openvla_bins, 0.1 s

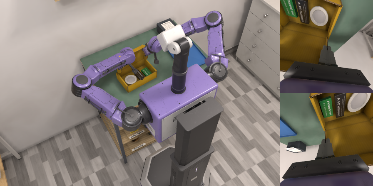R 47 -256 1798, -22 10 97, -87 42 -24, 2. L -120 -165 1743, -25 19 95, -80 52 -31, 2. Base. Camera 1475, -6 -59 -81

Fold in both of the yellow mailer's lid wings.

131 134 128 138 120 132 0 131 134 128 138 122 132 0 128 128 128
